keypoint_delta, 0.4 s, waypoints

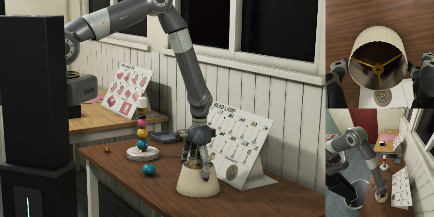R 139 663 1836, 0 100 0, -27 0 96, 127, tips 0 -80 176, 30 103 173, 0 70 178, -30 95 176. Base. Camera 749, 0 23 97, 100 0 0

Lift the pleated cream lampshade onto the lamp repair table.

R499500502504499490499502505t500495500i500497502m500505500r500500500 B500500501
